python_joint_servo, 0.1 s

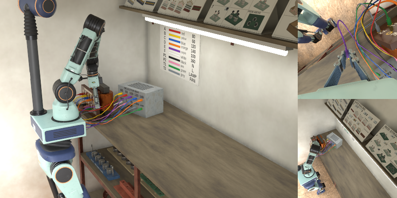R joints 8 27 65 129 -43 46 107, 292 252 152, 8 -5 -100, 35 93 -1, 12. Torso joints 423. Base. Camera -509 -1988 966, 43 84 -31, 89 -46 -1
arm.servo_j([0.138, 0.469, 1.126, 2.255, -0.748, 0.812, 1.867])
arm.gripper.move(0.012)
torso.move(0.423)
base.move(0.000, 0.000, 0.000)

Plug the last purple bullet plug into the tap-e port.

arm.servo_j([-0.038, 0.539, 1.122, 2.150, -0.773, 0.887, 1.863])
arm.gripper.move(0.000)
torso.move(0.422)
